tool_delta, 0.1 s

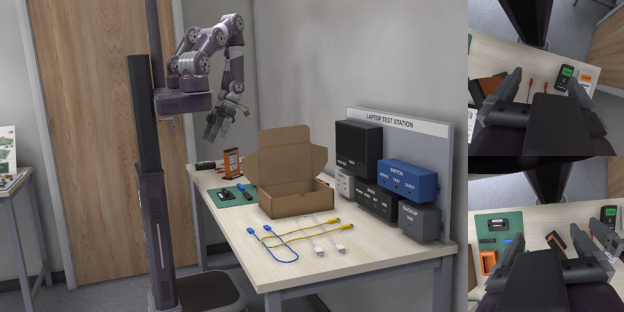R -94 317 1872, -44 88 -17, -34 1 94, 94. L -155 366 2023, -45 88 -16, -34 0 94, 94. Base. Camera 540, -2 22 97, 100 7 0

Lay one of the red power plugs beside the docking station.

R500500500500500500500 L500500500500500500500 B515515476
